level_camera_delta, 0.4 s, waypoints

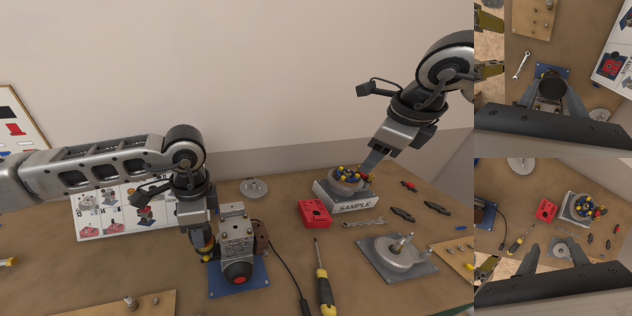R 300 225 332, 6 95 29, 71 -25 66, 53. L -84 352 243, -1 100 0, -19 0 98, 50. Base. Camera 542, 0 55 83, 100 0 0

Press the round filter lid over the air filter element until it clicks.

R500500500 L502501500500500500490 B500500500
